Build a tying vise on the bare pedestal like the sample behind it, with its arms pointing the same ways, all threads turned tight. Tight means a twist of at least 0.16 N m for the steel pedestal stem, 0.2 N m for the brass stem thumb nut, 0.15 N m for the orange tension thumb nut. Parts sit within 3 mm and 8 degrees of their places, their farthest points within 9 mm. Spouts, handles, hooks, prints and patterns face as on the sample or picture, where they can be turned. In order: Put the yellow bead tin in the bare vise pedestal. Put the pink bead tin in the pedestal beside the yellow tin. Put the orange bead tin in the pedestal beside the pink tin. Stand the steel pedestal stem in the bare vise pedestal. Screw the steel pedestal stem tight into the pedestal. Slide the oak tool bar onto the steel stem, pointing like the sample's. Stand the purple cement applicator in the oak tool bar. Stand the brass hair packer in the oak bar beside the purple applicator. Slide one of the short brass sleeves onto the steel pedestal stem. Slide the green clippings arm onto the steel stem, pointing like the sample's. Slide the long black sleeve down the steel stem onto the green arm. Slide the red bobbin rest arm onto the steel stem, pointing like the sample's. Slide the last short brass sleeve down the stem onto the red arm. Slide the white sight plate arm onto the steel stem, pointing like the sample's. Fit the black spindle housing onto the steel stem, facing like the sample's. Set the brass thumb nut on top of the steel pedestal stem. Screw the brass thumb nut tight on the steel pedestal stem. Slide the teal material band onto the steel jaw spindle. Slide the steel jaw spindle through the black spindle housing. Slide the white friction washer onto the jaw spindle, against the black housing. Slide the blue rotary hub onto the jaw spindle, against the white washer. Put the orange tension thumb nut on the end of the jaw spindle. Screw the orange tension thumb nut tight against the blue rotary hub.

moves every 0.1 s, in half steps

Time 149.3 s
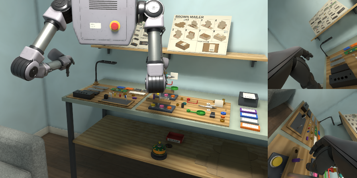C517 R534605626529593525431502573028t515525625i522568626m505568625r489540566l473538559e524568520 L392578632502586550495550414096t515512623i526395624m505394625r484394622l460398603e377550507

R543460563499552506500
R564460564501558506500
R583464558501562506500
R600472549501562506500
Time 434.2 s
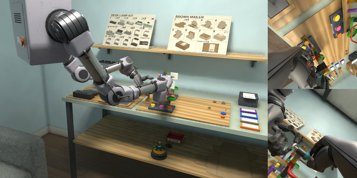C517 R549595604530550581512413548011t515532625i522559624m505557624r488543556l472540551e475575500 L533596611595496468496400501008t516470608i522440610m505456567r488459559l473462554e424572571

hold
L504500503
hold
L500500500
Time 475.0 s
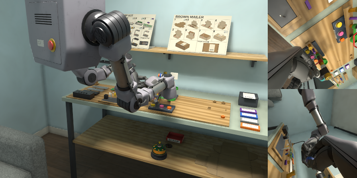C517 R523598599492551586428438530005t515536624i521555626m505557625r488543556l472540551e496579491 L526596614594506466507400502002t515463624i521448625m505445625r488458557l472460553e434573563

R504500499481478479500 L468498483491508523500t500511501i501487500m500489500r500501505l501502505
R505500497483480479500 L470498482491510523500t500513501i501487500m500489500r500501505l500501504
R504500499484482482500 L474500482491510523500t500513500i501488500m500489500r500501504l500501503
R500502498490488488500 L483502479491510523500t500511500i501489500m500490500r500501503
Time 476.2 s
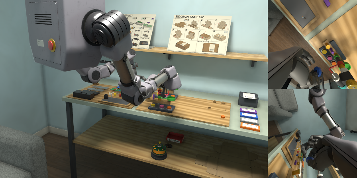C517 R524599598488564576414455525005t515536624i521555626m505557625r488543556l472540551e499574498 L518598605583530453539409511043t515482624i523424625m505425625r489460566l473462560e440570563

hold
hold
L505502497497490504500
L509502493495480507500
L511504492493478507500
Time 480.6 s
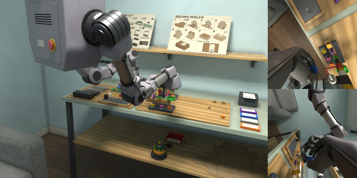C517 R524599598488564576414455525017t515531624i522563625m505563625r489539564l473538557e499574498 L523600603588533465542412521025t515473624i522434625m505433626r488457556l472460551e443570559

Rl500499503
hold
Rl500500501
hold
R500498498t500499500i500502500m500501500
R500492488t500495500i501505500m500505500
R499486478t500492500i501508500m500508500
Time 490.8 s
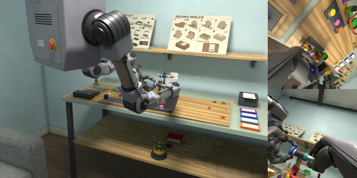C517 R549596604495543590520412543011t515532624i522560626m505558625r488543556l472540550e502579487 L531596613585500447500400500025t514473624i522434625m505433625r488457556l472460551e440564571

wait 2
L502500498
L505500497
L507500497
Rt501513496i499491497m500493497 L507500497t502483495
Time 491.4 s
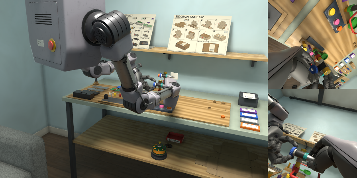C517 R549596604495543590520412543011t515532624i522560626m505558625r488543556l472540550e502579487 L532596612585500447500400500025t514473624i522434625m505433625r488457556l472460551e441564571

Rt501511497m500494498
Rt501513496m500493497
Rt502515495i499490496m500492496
Rt502516495i499489496
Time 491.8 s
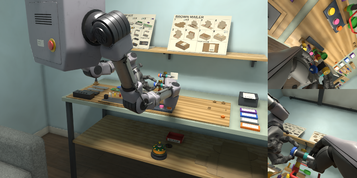C517 R549596604495543590520412543011t515532624i522560625m505557625r488543556l472540550e502579487 L533596612585500447500400500025t515473624i522434625m505433625r488457556l472460551e441564571

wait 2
Rt501508498i500495498m500496498 Lt501492498i500504499m500505498
Rt500499500i500499500m500499500 Lt499500500i500501500m500501500
Ri500501500m500501500 Lt500501500i500499500m500499500
Li500499500
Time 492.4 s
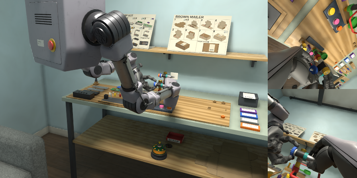C517 R549596604495543590520412543015t515530624i522561626m505559626r488543556l472540550e502579487 L533596612585500447500400500028t514475624i522433625m505432625r488457556l472460551e441564571

Rt500499500i500501500m500501500 Lt501500500i500499500m500499500
Ri500501500m500501500 Lt500501500i500498500m500499500
Rt500495500i500505500m500505500 Lt500505500i501495500m500495500
Rt500492500i501510499m500512499r500498504l500499504 Lt500507500i501493500m500493500r500502505l500501504
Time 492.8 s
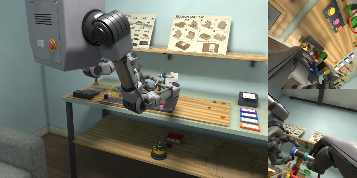C517 R549596604495543590520412543021t515527624i522564626m505563626r488543556l472540551e502579487 L533596612585500447500400500034t514478624i523429625m505428625r488458556l472460551e441564571

Rt500494500i501511499m500510499r500499505 Lt500505500m500495500r500501505
Rt500498500i500505500m500506500r500499505l500499504 Lr500500506l500501505
Rr500499505l500499504 Lr500501505l500501504
Ri500498500r500499505l500499504 Lr500501505l500501504
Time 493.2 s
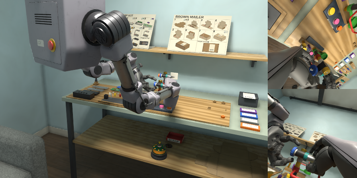C517 R549596604495543590520412543033t515524624i523572625m505571625r489541563l473539556e502579487 L533596612585500447500400500042t514482624i523425625m505425625r489459564l473462557e441564571

Rm500499500r500499504l500499504 Lr500501503
Ri500499500l500499502
Rr500499501
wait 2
R500494488 L487502508t501497500i500503500m500503500
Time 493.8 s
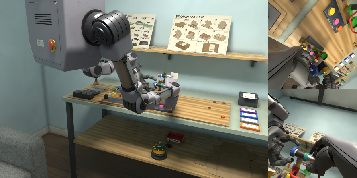C517 R549596604495543590520412543031t515524624i523570625m505570625r489540566l473538559e502579487 L533596612585500447500400500042t514482624i523425625m505425625r489460566l473462559e441564571

R502488474 L476500515500502498500t501496500i500501500m500502500
R503488454 L469496522510512497500t501491499i500504500m500505499r500500498l500500499
R505490436 L473490522525524494500t500499500i500501500m500501500r500500501l500500501
R508500418 L487478520540538492500t500496499i500503500m500503499r500500501l500501500
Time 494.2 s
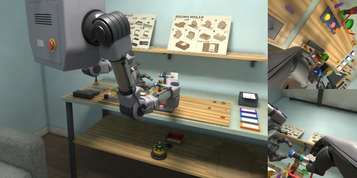C517 R550593593495543590519412543031t515524624i523570625m505570625r489540566l473538559e499583479 L526595616578505437497401488033t515476624i523428625m505429625r489460565l473462559e439563575

R511510409 L498470512550548489500t500503500i500500501m500499500l500500501
R509512421 L507458507554552490500i500499500
R508510443 L507454505554552490500t500503501i500499500
R505506468 L507444507554552488500
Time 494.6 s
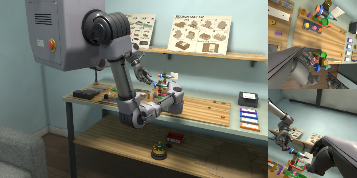C517 R551596578495543590519412543031t515524624i523570625m505570625r489540566l473538559e499586464 L526587617552528419478413456036t515478624i523428625m505428625r489460566l473462560e445555578

R502502488 L509438507556552488500
L512428504554552488500
L512420502550550489500
L510426501535536493500
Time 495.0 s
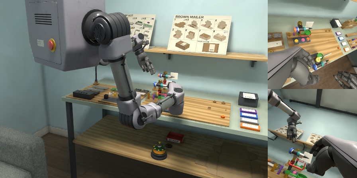C517 R551596577495543590520412543031t515524624i523570625m505570625r489540566l473538559e499586463 L528573618526555421453435440036t515478625i523428625m505428625r489460566l473462560e452548578

L508438503521520495500
L502464500508508497500
hold
L500500498500500500500
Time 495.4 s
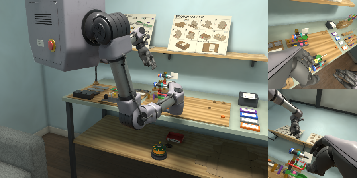C517 R551596577495543590520412543031t515524624i523570625m505570625r489540566l473538559e499586463 L528567618522560423448440439036t515478625i523428625m505428625r489460566l473462560e455544578

hold
hold
B505496496
B513488488
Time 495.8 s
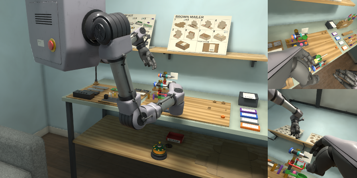C517 R553596577495543590520412543031t515524624i523570625m505570625r489540566l473538559e500586463 L530567618522560423448440439036t515478625i523428625m505428625r489460566l473462560e456544578

B522479479
R508496499500500500500 B531471470
B538464463
B543459458
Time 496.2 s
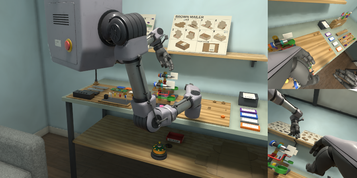C517 R579596566503543590524412541031t515524624i523570625m505570625r489540566l473538559e514586458 L560567610515560421443440444036t515478625i523428625m505428625r489460566l473462560e479544577

B547455455
B548454454
B548454453
B546455454
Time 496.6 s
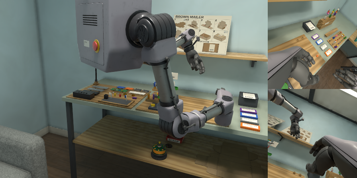C517 R617596546516543589529412537031t515524624i523570625m505570625r489540566l473538559e537586448 L604567592504560420436440452036t515478625i523428625m505428625r489460566l473462560e519544571

B543458457
L500500500 B537464464
B531471470
B524479477
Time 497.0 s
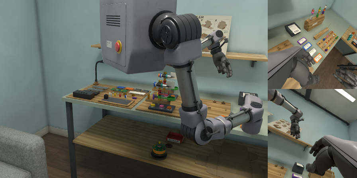C517 R644596528524543587533412534031t515524624i523570625m505570625r489540566l473538559e555586438 L635567575496560420431440459036t515478625i523428625m505428625r489460566l473462560e550544562

R498502502 B515486485
hold
hold
hold
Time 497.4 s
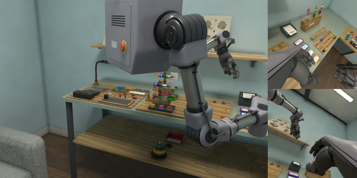C517 R647596525526543586534412534031t515524624i523570625m505570625r489540566l473538559e559586435 L640567571494560420431440460036t515478625i523428625m505428625r489460566l473462560e558544559

hold
hold
hold
hold
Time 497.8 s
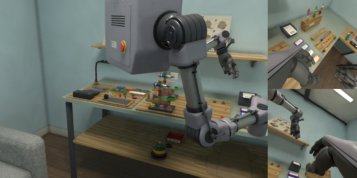C517 R647596525526543586534412534031t515524624i523570625m505570625r489540566l473538559e559586435 L640567571495560420431440460036t515478625i523428625m505428625r489460566l473462560e557544559

hold
L500518502511512494500
L499540504522524487500
L497566504531534480500
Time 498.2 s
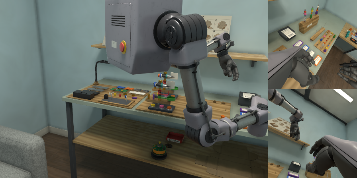C517 R648596525526543586534412534031t515524624i523570625m505570625r489540566l473538559e559586435 L640572572490568427423449463036t515478625i523428625m505428625r489460566l473462560e557545558

L497582508536538477500
L495592507536540477500
L497596508535540479500
L497596508535538479500
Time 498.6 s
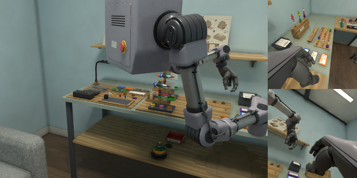C517 R648596525526543586534412534031t515524624i523570625m505570625r489540566l473538559e559586435 L639592575484586451407470477036t515478625i523428625m505428625r489460566l473462560e554551554

L495598507536538477500
L493598505536540477500
L493598505538540477500
L493596505538540477500
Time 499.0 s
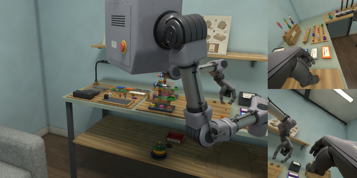C517 R648596525526543586534412534031t515524624i523570625m505570625r489540566l473538559e559586435 L638613577489597479401489500036t515478625i523428625m505428625r489460566l473462560e550558550

L493590503536538477500
L496572501529532480500
L496552499522524485500
L500524500513512492500
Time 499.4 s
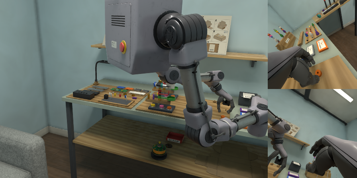C517 R648596525526543586534412534031t515524624i523570625m505570625r489540566l473538559e559586435 L637627578499600499402500520036t515478625i523428625m505428625r489460566l473462560e546563547

L500510500
hold
hold
hold
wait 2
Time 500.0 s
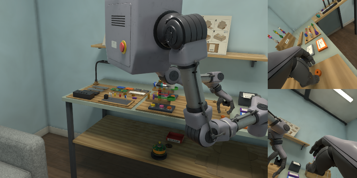C517 R648596525526543586534412534031t515524624i523570625m505570625r489540566l473538559e559586435 L637627578500600500402500520036t515478625i523428625m505428625r489460566l473462560e546564547

L496510499
L494522499498502500500
L496526499
L500520500500500500500
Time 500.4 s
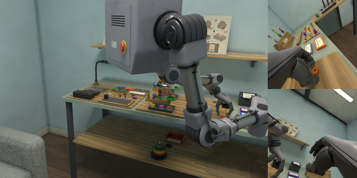C517 R648596525526543586534412534031t515524624i523570625m505570625r489540566l473538559e559586435 L637631578500600500402500521036t515478625i523428625m505428625r489460566l473462560e546564548

L502518498
L500518498
hold
L500504502
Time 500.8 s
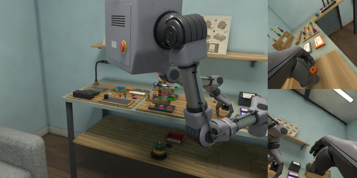C517 R648596525526543586534412534031t515524624i523570625m505570625r489540566l473538559e559586435 L637634578500600500402500521036t515478625i523428625m505428625r489460566l473462560e546563548

hold
hold
Lt500497500i500502500m500501500
Lt500494500i500505500m500504500
hold
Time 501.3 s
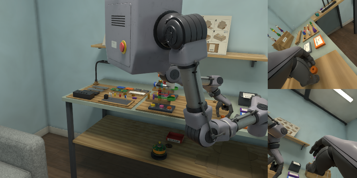C517 R648596525526543586534412534031t515524624i523570625m505570625r489540566l473538559e559586435 L637634578500600500402500521031t516477625i522431625m505430625r489460566l473462560e546562549

Lt499494500i500505500m500504501
Lt499493499i500505500m500504500
L500502498t500493499i500505500m500505500
Lt500493500i499505500m500505500
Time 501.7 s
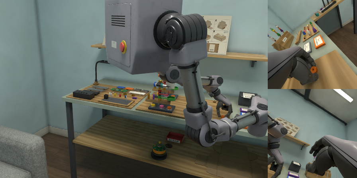C517 R648596525526543586534412534031t515524624i523570625m505570625r489540566l473538559e559586435 L637634578500600500402500521021t515471625i522437626m505436625r489460566l473462560e546563548

Lt500495500i499505500m500505500
Lt500499500i500501500m500505500
Lt500496499i500502500m500501500
Lt501491498i500504499m500502499r500500499l500500499
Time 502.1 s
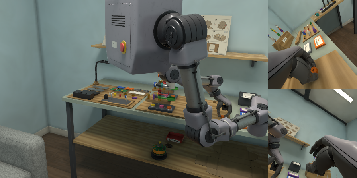C517 R648596525526543586534412534031t515524624i523570625m505570625r489540566l473538559e559586435 L637634578500600500402500521018t515472625i522438626m505438626r489460566l473462560e546563548

Lt501486496i500506498m500503498r500500497l500500497
Lt502484496i499507498m500505498
Lt502485496m500505498r500500497l500500498
Lm500506498r500500497l500500498
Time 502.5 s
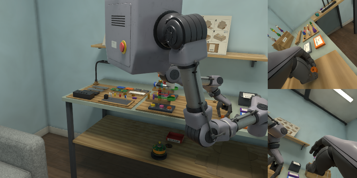C517 R648596525526543586534412534031t515524624i523570625m505570625r489540566l473538559e559586435 L637634578500600500402500521016t515470625i522439626m505438625r489460563l473462557e546563548

Ll500500498
Lr500500497l500500498
L500498500
L500484500r500499497l500499498
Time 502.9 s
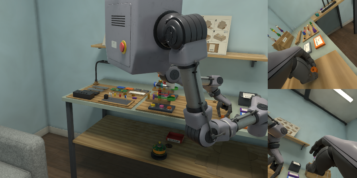C517 R648596525526543586534412534031t515524624i523570625m505570625r489540566l473538559e559586435 L637634578500600500402500521016t515470625i522439626m505439626r489460559l473462554e546563548

L498468498500502498500
L481454489503508490500
L457450478507518483500i499508497r500499498l500499498
L427454463510528473500
